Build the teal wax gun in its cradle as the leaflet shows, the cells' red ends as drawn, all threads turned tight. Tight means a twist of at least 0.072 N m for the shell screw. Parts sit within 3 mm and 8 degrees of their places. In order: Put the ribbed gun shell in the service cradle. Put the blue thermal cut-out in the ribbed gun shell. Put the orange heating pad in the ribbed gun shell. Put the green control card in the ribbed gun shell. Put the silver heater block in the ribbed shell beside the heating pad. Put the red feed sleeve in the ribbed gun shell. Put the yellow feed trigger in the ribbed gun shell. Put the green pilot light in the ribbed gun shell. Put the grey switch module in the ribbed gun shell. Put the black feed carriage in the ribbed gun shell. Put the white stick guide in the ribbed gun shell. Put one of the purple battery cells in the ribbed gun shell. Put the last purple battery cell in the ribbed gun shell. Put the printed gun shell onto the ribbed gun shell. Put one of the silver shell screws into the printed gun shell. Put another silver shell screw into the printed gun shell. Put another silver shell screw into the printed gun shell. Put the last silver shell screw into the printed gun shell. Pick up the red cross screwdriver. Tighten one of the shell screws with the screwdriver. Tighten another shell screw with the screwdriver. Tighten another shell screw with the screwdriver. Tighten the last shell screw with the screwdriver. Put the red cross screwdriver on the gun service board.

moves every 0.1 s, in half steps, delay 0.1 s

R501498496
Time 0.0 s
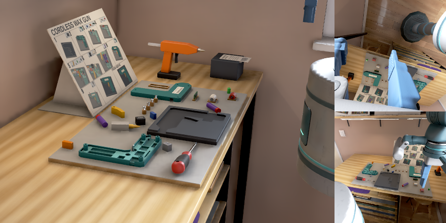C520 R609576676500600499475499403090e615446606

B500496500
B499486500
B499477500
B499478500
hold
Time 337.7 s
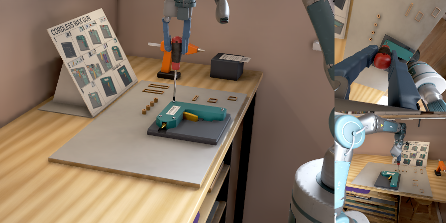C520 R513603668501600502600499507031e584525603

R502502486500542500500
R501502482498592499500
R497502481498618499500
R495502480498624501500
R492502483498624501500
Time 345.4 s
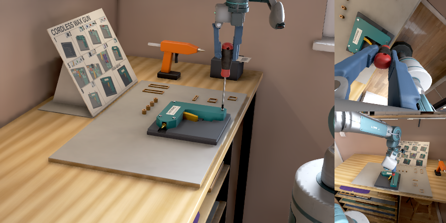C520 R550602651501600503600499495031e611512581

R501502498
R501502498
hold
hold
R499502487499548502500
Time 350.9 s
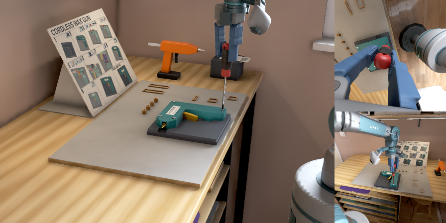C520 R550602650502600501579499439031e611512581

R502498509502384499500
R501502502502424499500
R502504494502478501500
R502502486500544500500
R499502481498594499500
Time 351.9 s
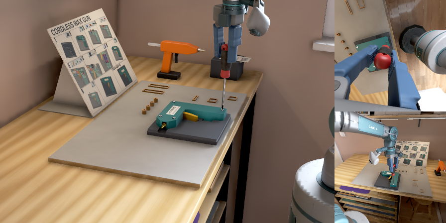C520 R548602648505600502547500412031e609513581

R483502495499626504500
R484500500499626504500
R484500504501626504500
R486502506501628502500
R489500511501628502500
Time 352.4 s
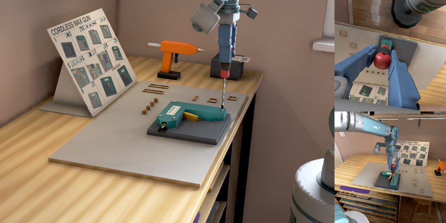C520 R544602648505600498443501418031e606513584

R492500514501628502500
R496500515503628503500
R500502515504628501500
R504502516504626501500
R508500515502626501500
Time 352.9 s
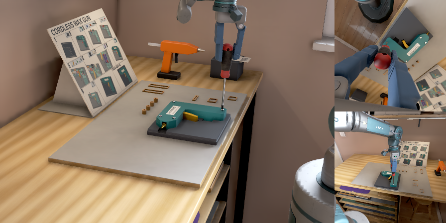C520 R542602651500600496401501515031e605514587

R511502513502628499500
R514502510502628499500
R516502509501628498500
R517502505501626498500
R514502502501618498500
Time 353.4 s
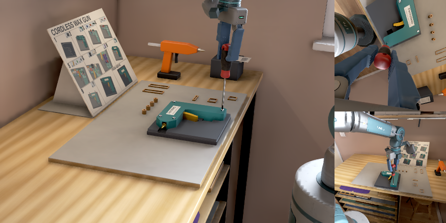C520 R544602655497600499469500595031e607513586

R509502498501578498500
R503502497501534498500
hold
hold
hold
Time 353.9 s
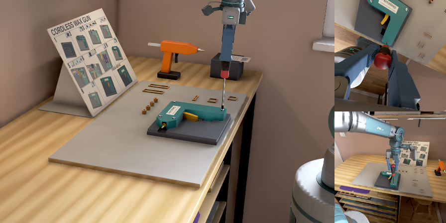C520 R546602655498600501514500599031e608513585

R499496498500492500500
R495490496500478500500
R489490495500440500500
R488496490499402502500
R489500487499382502500
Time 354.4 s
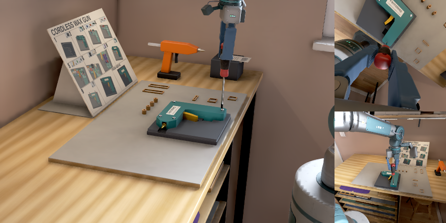C520 R544601654498600499475500597031e607514586

R490498485500378500500
R493498481500376500500
R497498481500376500500
R501498480498376501500
R505496481498378501500
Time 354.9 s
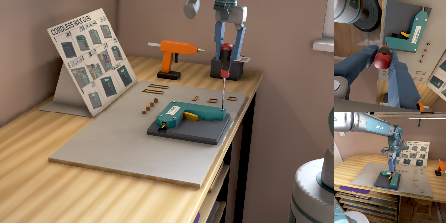C520 R542602651500600498403501523031e606514585

R507496481498378501500
R511498482498376499500
R514498485500376500500
R518498488500376500500
R519498493501376498500
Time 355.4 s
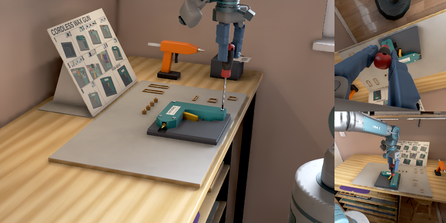C520 R544602647502600498435499424031e608513583

R518498497499376498500
R517498498499378498500
R518498503499378498500
R517498507501376498500
R516498511501376498500
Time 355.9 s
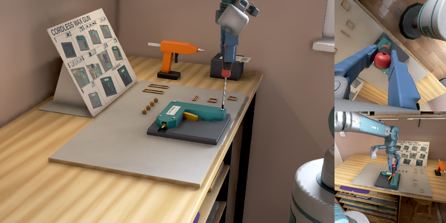C520 R548602648503600500537499407031e610512581

R511496511501376498500
R509496513500378500500
R505498512502376501500
R502500509502384501500
R502502501502424501500
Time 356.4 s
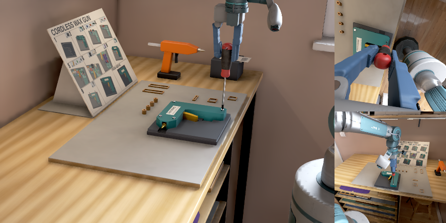C520 R550602651501600502599499488031e611512581

R502504494502478501500
R500504485500544500500
R497504481498594499500
R495502480498620499500
R493502481498626501500
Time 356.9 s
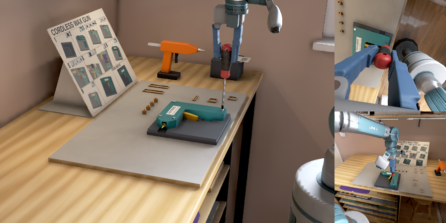C520 R549602649503600504587499450031e611512580

R490502485497628503500
R487502488497628503500
R484502491497628503500
R483502495499626504500
R484502500501626504500
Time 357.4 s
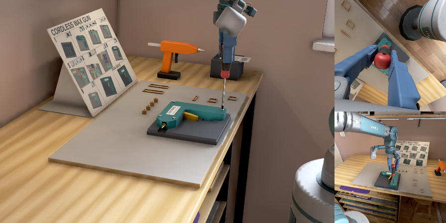C520 R545602647505600499484500401031e608513582

R484502504501628502500
R485502508501628502500
R489502511501628502500
R492502512503628503500
R496500513503628503500
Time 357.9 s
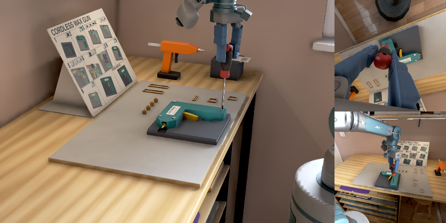C520 R542602649503600496408501461031e605514586

R500502516504626501500
R503502518502626501500
R508502517502628499500
R511502513502628499500
R514502510502626499500
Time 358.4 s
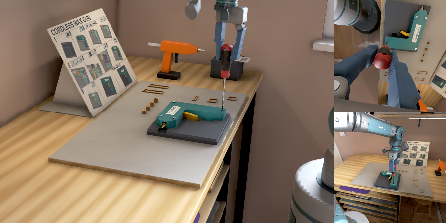C520 R543602653498600496423501564031e606514587

R517502507502626499500
R517502505501628498500
R514502502501620496500
R509502498501578496500
R505502497501532498500
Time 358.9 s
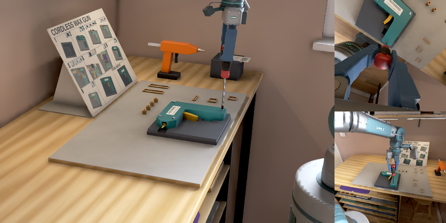C520 R546602655498600500511500599031e608513585

hold
hold
hold
R497496497501494498500
R493490496501480498500
R490492493500440500500
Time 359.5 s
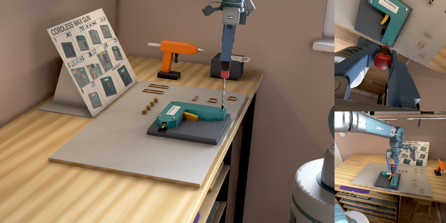C520 R545602655498600500510500599031e607513585

R488496490499402502500
R489498487499380502500
R490498485499376502500
R493498481499376502500
R497496481498378501500
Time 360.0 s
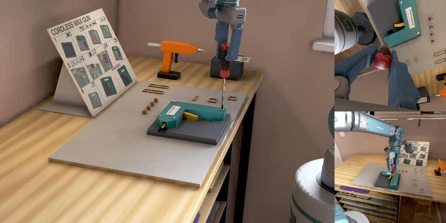C520 R542602653499600498428501570031e606514586

R501496480498378501500
R505498481498378501500
R507498481498376501500
R511498482498376499500
R514498485498376499500
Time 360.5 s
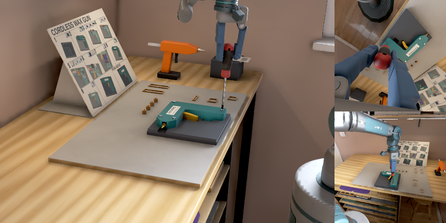C520 R543602649501600497405500469031e607513584

R518498488500378500500
R519498493501378498500
R518498497501376498500
R517498498499376498500
R518498503499376498500
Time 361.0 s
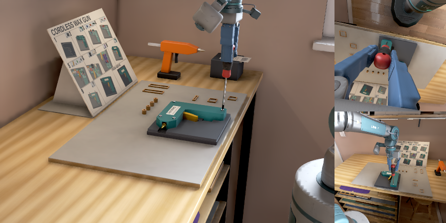C520 R546602647503600499483499401031e609513582

R517498507501376498500
R516498511501376498500
R511496511500378500500
R509496513500378500500
R505498512502376499500
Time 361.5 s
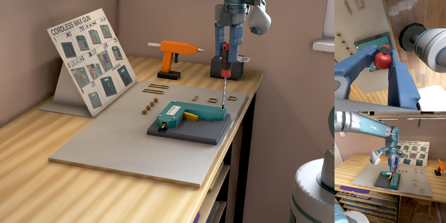C520 R550602650502600501579499439031e610512581

R502500509502384501500
R501502502502424501500
R502504494502478501500
R502502486502544501500
R498502483500594500500
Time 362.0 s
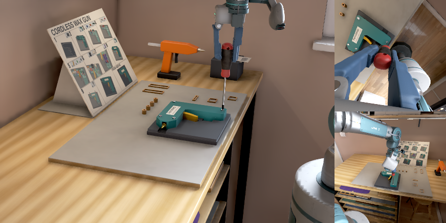C520 R550602651501600503600499497031e611512580

R495502482498620499500
R490502483498626501500
R488502484499628502500
R485502487499628504500
R484502491499628504500
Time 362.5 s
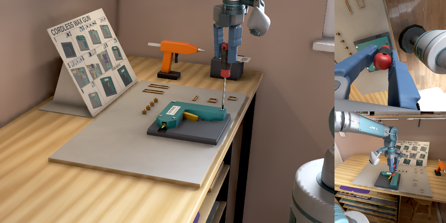C520 R548603648505600502547500412031e609513581

R483500495499626504500
R484500500501626504500
R485498502501626504500
R486496506501626504500
R489496509503626505500
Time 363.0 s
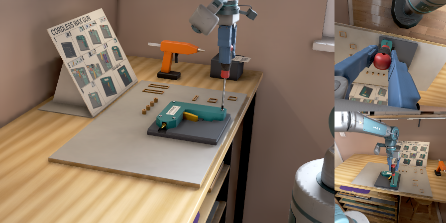C520 R544603648505600498442501418031e606514585

R490496512503624505500
R494496513503622505500
R498496514503624503500
R502498515503624503500
R506498514501624502500
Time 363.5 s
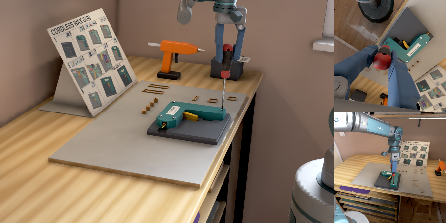C520 R542603651500600496401501515031e605514587

R509498513502624501500
R513496512502626499500
R516496509502626499500
R517496505502624499500
R515496500501616496500
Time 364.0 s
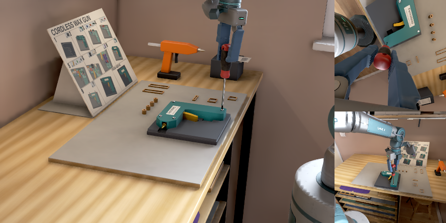C520 R544603655496600498468500595031e608513585

R509498498501576496500
hold
R502498499501504498500
hold
hold
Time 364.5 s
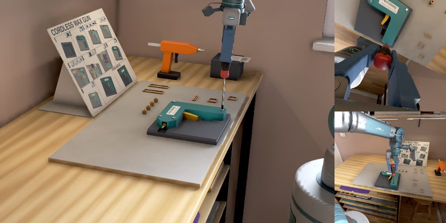C520 R546603655497600500512500599031e608513585

R499492496501492498500
R495488496501478498500
R490490493500440500500
R486498490500402500500
R487500486500382500500
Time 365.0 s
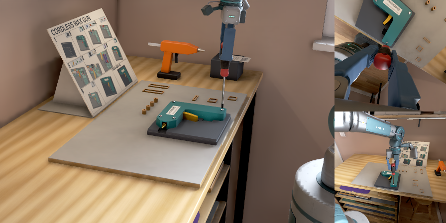C520 R544602655498600499484500599031e607514586

R490498485499378502500
R494496484499378502500
R497496481499378502500
R500496479500378500500
R503496480500378500500
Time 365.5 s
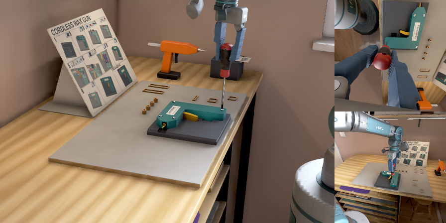C520 R542602651499600497406501533031e606514586

R509496484500376500500
R513498485500376500500
R514498485498376499500
R516498488498378499500
R517496492500378500500
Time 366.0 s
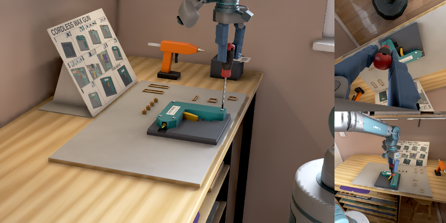C520 R544602647503600497427500432031e607513583

R520496495500376500500
R519496499500376500500
R518498503500376500500
R514498508501376498500
R514498510502376499500
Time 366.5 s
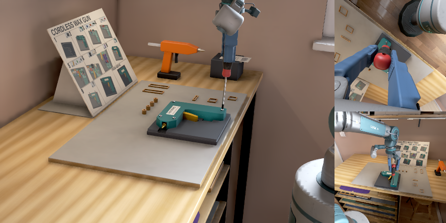C520 R548602648503600500527499404031e610512581

R511496511502378499500
R509496511500378500500
R505498512500376500500
R501500511500384500500
R501502502502424501500
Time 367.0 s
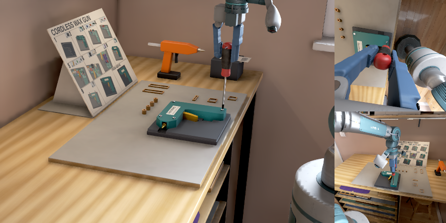C520 R550602651501600502598499478031e610512581

R502502494502478501500
R502502486502544501500
R499502481500594500500
R495502482498622499500
R490502483498628501500
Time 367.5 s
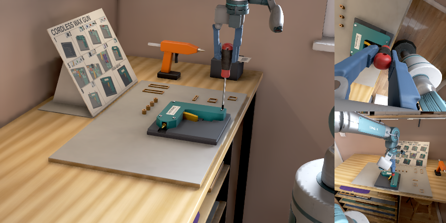C520 R550602649502600504592500460031e611512580

R490502485498628501500
R487502488499626504500
R486502492499628504500
R483502495499628504500
R484502500499628502500
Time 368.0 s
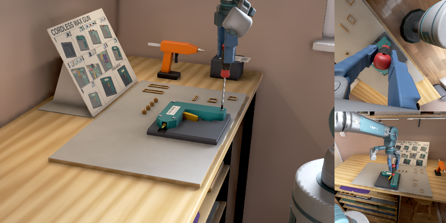C520 R546602647505600500505500400031e608513583

R482502503501628502500
R486502506501628502500
R489502509503626503500
R492502512503626503500
R494500513503626503500
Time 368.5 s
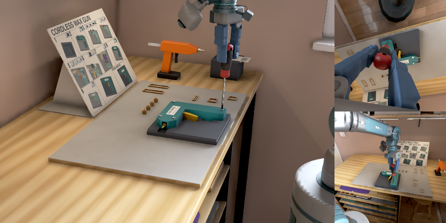C520 R543603649504600497413502451031e605514586

R500498515501626502500
R502498515501626502500
R506500514504626501500
R509500513502626499500
R514498510502626499500
